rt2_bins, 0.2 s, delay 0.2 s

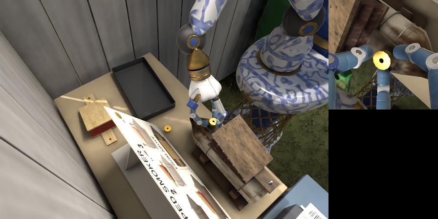R 436 75 161, -4 52 -85, 7 -85 -53, 31, tips 0 -23 147, 20 12 146, -20 12 147. Base. Camera 732 279 719, -29 -47 -83, -85 53 -1

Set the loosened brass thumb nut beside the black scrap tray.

0 128 129 128 114 133 59 210 128 132 128 124 126 127 132 126 127 128 128 128
